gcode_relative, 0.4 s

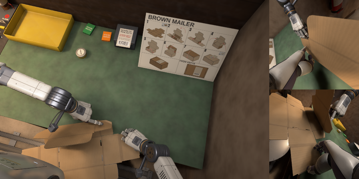R 269 -275 896, 2 1 -100, 33 94 1, 68, tips 16 14 126, 21 96 125, 2 99 125, -13 96 122, -28 97 106. L 318 -10 979, 1 37 -93, 2 93 37, 0, tips 27 -84 88, 18 -149 89, 5 -40 64, -10 -38 59, -21 -38 54. Base. Camera 208 -292 1871, 32 7 -94, 25 -97 1

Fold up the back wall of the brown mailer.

T1 G91 G1 X0.0 Y0.0 Z0.0 A0.0 B0.0 C0.0 S61.2
T1 M100 (thumb) -6.2 1.2 -0.6
T1 M100 (middle) 1.3 -6.2 0.8
T2 G91 G1 X26.6 Y21.9 Z16.0
T2 M100 (index) 15.0 11.7 11.6
